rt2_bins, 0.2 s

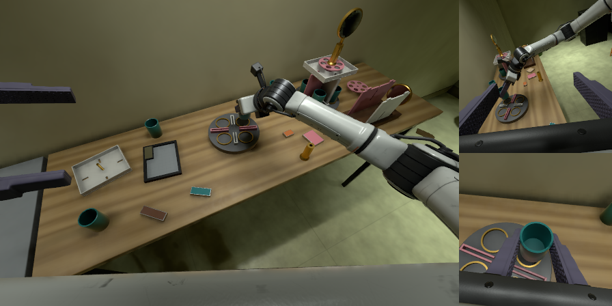R 683 -74 96, 67 22 -71, 32 -95 1, 47. L 318 220 374, 31 -91 -27, -95 -28 -14, 128. Base. Camera 143 -2 562, 58 -2 -81, -3 -100 0

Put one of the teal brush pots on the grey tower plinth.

0 126 131 117 129 128 129 182 128 128 128 128 128 128 0 128 128 128
